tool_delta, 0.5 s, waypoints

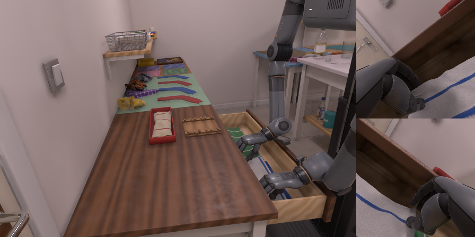R 245 609 876, -42 90 -9, -90 -43 -8, 23, tips 17 27 123, 25 66 125, 6 67 125, -14 67 121. L 258 616 639, -43 90 1, 90 42 7, 24, tips 17 -27 123, 25 -67 124, 6 -68 124, -14 -68 121. Base. Camera 1325, -3 41 91, 100 8 0

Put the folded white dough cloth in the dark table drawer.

R501498487500500500499t500500500i500501500m500501500r500500500 L501500488503500500501t500500500i500500500m500501500r500500500 B500500500
